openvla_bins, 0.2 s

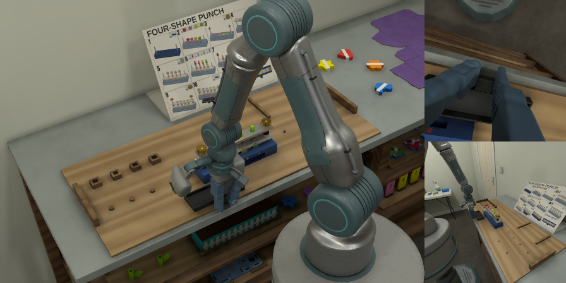R 23 170 1583, 0 78 63, -86 32 -39, 23. Base. Camera 1174, -4 -76 -65

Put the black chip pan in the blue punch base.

143 116 130 129 126 127 0 128 128 128
